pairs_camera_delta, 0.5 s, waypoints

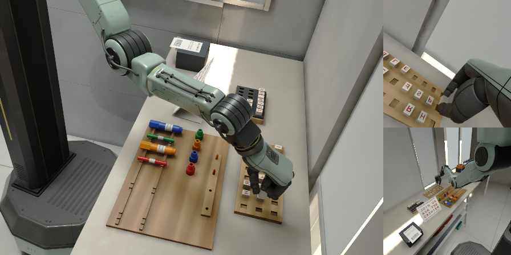R 183 159 947, -11 74 66, 97 24 -10, 5, tips 19 38 148, 21 72 150, 8 54 76, -13 50 68. Base. Camera 805, 11 -74 -67

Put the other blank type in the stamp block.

position x=+7 y=-91 z=+90 rotation rx=+0.0 ry=+0.2 rz=+0.4 grip=-5 thumb thumb_x=+1 thumb_y=+13 thumb_z=-3 index index_x=+2 index_y=-13 index_z=-4 middle middle_x=+0 middle_y=+0 middle_z=+0 ring ring_x=+0 ring_y=+0 ring_z=+0 | base forward=+0 left=+0 turn_left=+0.1
